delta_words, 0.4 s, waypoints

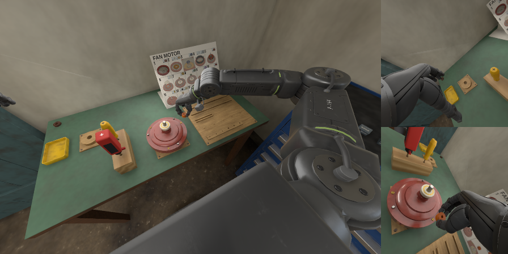R -28 419 387, 1 100 0, -92 1 39, 14, tips 13 26 104, 20 52 105, 6 52 105, -9 36 47, -18 36 43. L -445 222 203, 0 100 0, 46 0 -89, 81, tips 13 10 103, 18 -89 104, 3 -90 105, -11 -90 102, -24 -88 86. Base. Camera 569, 0 80 60, 100 0 0

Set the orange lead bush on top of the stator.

R left 74 up 17 near 19 ccw 1 close 14t501517494i499492497m499489494r500500500l500500500 L right 0 tipaway 0 B500500500
